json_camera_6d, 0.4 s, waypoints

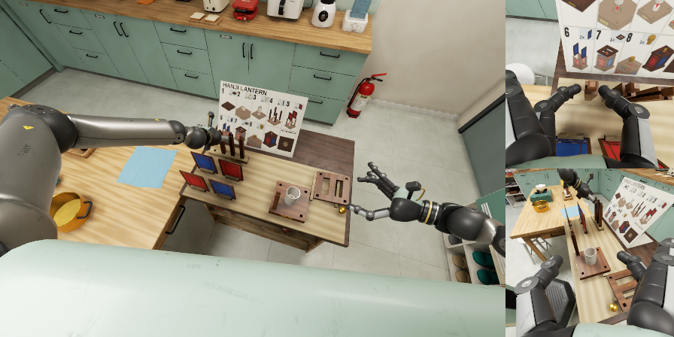R 316 74 593, -78 -23 58, 53 -73 43, 85, tips 0 -52 145, 23 100 131, 0 50 147, -23 100 131. L -149 -148 895, 20 -19 96, 95 26 -15, 26, tips 0 23 145, 23 -102 129, 0 -21 146, -23 -103 129. Base. Head 6 58. Camera 849, 0 -52 -85
{"right": {"position": [0.316, 0.074, 0.593], "rotation": [-0.327, -0.640, -0.696, 0.528, -0.734, 0.427], "gripper": 0.085, "thumb": [0.000, -0.052, 0.145], "index": [0.023, 0.100, 0.131], "middle": [0.000, 0.050, 0.147], "ring": [-0.023, 0.100, 0.131]}, "left": {"position": [-0.149, -0.148, 0.895], "rotation": [0.216, -0.948, -0.234, 0.955, 0.255, -0.153], "gripper": 0.026, "thumb": [0.000, 0.023, 0.145], "index": [0.023, -0.102, 0.129], "middle": [0.000, -0.021, 0.146], "ring": [-0.023, -0.103, 0.129]}, "base": [0.000, 0.000, 0.000], "head": [0.097, 1.016]}

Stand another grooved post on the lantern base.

{"right": {"position": [0.316, 0.074, 0.593], "rotation": [-0.326, -0.640, -0.696, 0.528, -0.734, 0.428], "gripper": 0.085, "thumb": [0.000, -0.053, 0.145], "index": [0.023, 0.103, 0.129], "middle": [0.000, 0.050, 0.147], "ring": [-0.023, 0.103, 0.129]}, "left": {"position": [-0.149, -0.148, 0.895], "rotation": [0.216, -0.948, -0.234, 0.955, 0.255, -0.153], "gripper": 0.015, "thumb": [0.000, 0.016, 0.145], "index": [0.023, -0.102, 0.130], "middle": [0.000, -0.015, 0.146], "ring": [-0.023, -0.102, 0.130]}, "base": [0.000, 0.000, 0.000], "head": [0.097, 1.016]}
